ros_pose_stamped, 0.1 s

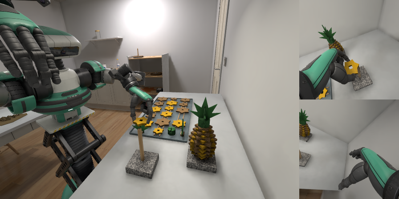R 547 -248 429, 0 0 -100, 100 0 0, 96, tips 15 -12 123, 21 106 124, 4 106 125, -13 107 122, -28 104 102. L 577 19 206, 11 -39 -91, -97 -26 -1, 26, tips 15 -18 124, 15 -75 125, 6 -45 63, -10 -43 56, -22 -42 51. Base. Camera 887 -351 468, -54 76 -35, 83 56 -7
right_pose: {position: {x: 0.5474, y: -0.2478, z: 0.4288}, orientation: {x: 0.707, y: 0.707, z: 0.001, w: 0.002}}
right_gripper: {position: 0.0960}
right_thumb: {thumb_x: 0.0150, thumb_y: -0.0120, thumb_z: 0.1231}
right_index: {index_x: 0.0211, index_y: 0.1056, index_z: 0.1242}
right_middle: {middle_x: 0.0040, middle_y: 0.1063, middle_z: 0.1253}
right_ring: {ring_x: -0.0125, ring_y: 0.1067, ring_z: 0.1216}
right_little: {little_x: -0.0281, little_y: 0.1044, little_z: 0.1022}
left_pose: {position: {x: 0.5767, y: 0.0192, z: 0.2056}, orientation: {x: 0.776, y: -0.596, z: 0.166, w: 0.122}}
left_gripper: {position: 0.0265}
left_thumb: {thumb_x: 0.0149, thumb_y: -0.0183, thumb_z: 0.1244}
left_index: {index_x: 0.0153, index_y: -0.0750, index_z: 0.1251}
left_middle: {middle_x: 0.0061, middle_y: -0.0446, middle_z: 0.0629}
left_ring: {ring_x: -0.0100, ring_y: -0.0428, ring_z: 0.0560}
left_little: {little_x: -0.0218, little_y: -0.0419, little_z: 0.0506}
base: {forward: 0.0000, left: 0.0000, turn_left: 0.000}

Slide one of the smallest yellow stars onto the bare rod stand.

right_pose: {position: {x: 0.5475, y: -0.2480, z: 0.4288}, orientation: {x: 0.707, y: 0.707, z: 0.001, w: 0.001}}
right_thumb: {thumb_x: 0.0149, thumb_y: -0.0120, thumb_z: 0.1231}
left_pose: {position: {x: 0.5830, y: -0.0015, z: 0.2045}, orientation: {x: 0.779, y: -0.592, z: 0.168, w: 0.121}}
left_gripper: {position: 0.0112}
left_thumb: {thumb_x: 0.0154, thumb_y: -0.0301, thumb_z: 0.1225}
left_index: {index_x: 0.0166, index_y: -0.0632, index_z: 0.1233}
left_middle: {middle_x: 0.0061, middle_y: -0.0447, middle_z: 0.0630}
left_ring: {ring_x: -0.0104, ring_y: -0.0422, ring_z: 0.0563}
left_little: {little_x: -0.0213, little_y: -0.0415, little_z: 0.0509}
base: {forward: 0.0000, left: 0.0001, turn_left: 0.000}
